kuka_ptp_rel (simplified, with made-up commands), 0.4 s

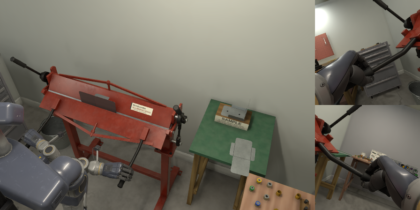R joints -12 -11 -18 109 -91 -103 99, 356 -308 756, 38 -68 -63, -4 -69 72, 14, tips 14 19 125, 21 48 123, 5 47 122, -12 49 119, -28 61 109. L joints 13 -13 -38 109 -95 -97 99, 359 306 756, 38 67 -64, 3 -70 -72, 13, tips 15 -21 125, 20 -50 122, 5 -47 121, -12 -53 119, -28 -62 109. Torso joints 407. Base. Camera -290 -723 1945, 66 28 -69, 39 -92 0

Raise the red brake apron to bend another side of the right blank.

R: PTP_REL {A1 5.60, A2 -0.38, A3 -1.68, A4 -7.75, A5 8.41, A6 5.48, A7 21.25}
R: GRIP(0.3)
R: SET_thumb({thumb_x 0.2, thumb_y 5.7, thumb_z -1.7})
L: PTP_REL {A1 1.52, A2 0.03, A3 2.04, A4 -7.12, A5 9.05, A6 4.41, A7 20.00}
L: GRIP(0.3)
L: SET_thumb({thumb_x 0.7, thumb_y -5.1, thumb_z -2.5})
